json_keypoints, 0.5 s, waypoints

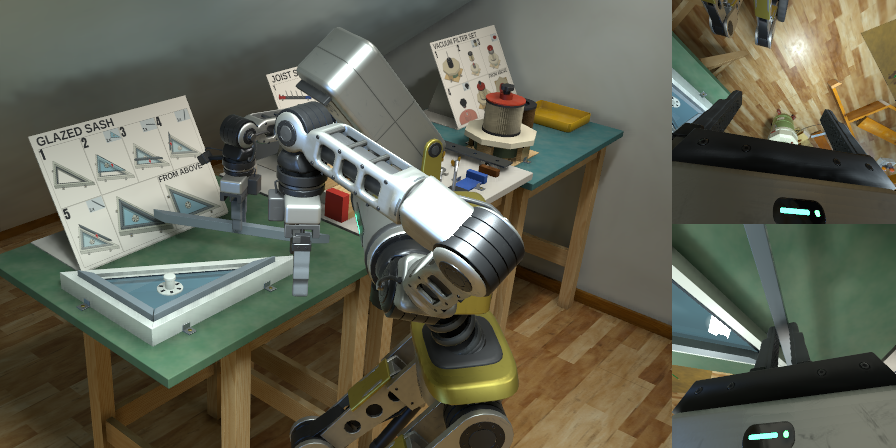R 327 -328 94, -1 -1 -100, -29 -96 1, 16. L 229 253 319, 0 0 -100, 0 100 0, 110. Base. Camera 290 1282 906, -10 -89 -45, -100 8 6
{"right": {"points": [327.7, -327.4, 213.8, 332.3, -311.0, 93.7, 321.8, -345.0, 94.0]}, "left": {"points": [229.2, 252.8, 439.2, 229.3, 318.0, 319.3, 229.4, 188.0, 319.2]}, "base": [0.0, 0.0, 0.000]}

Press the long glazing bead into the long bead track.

{"right": {"points": [424.0, -240.3, 213.8, 423.3, -230.4, 93.8, 425.3, -250.5, 93.9]}, "left": {"points": [228.9, 253.4, 439.3, 228.9, 318.5, 319.3, 228.9, 188.5, 319.2]}, "base": [0.6, -0.1, 0.000]}
